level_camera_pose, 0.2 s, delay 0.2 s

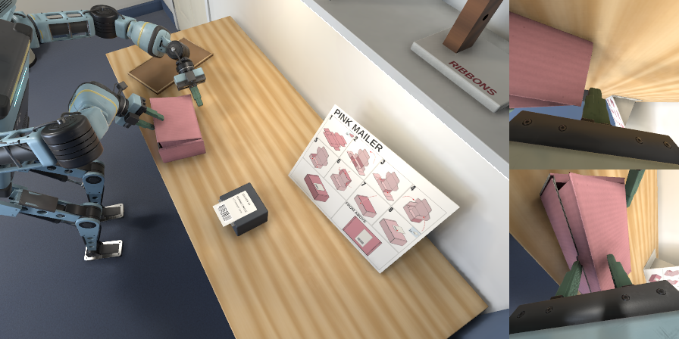R -349 834 736, 62 76 18, 73 -65 22, 45. L -211 872 867, 37 57 -73, 89 -1 45, 0. Base. Camera 1694, 0 84 54, 100 0 0
R413708434562576518573435522045 L447718467537557427589499545000 B500500500

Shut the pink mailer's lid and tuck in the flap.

R411711434560578518575438522058
